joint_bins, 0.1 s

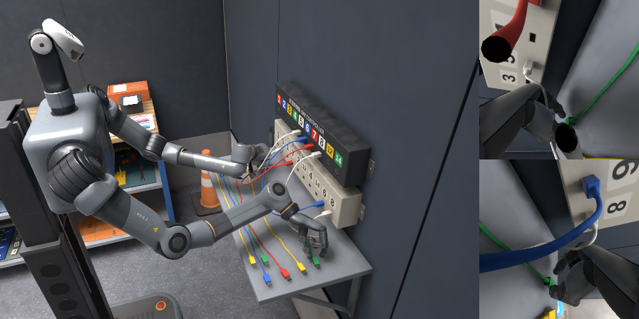R joints 33 13 -24 61 -33 -79 45, 674 -309 31, -10 -61 -79, 91 -38 18, 10, tips 17 28 123, 25 65 125, 6 44 75, -13 41 67. L joints 33 13 -35 66 -30 -79 45, 676 230 33, 3 62 -79, -96 -19 -19, 1, tips 17 -33 123, 24 -58 124, 6 -44 72, -13 -40 64. Torso joints 707. Base. Camera 275 -961 870, 21 81 -55, 96 -28 -4

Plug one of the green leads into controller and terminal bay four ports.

129 127 127 125 127 129 130 27 128 128 128 128 128 128 128 128 128 128 128 128 128 128 128 126 128 130 129 21 128 131 128 128 125 128 128 128 129 128 128 129 128 128 128 128
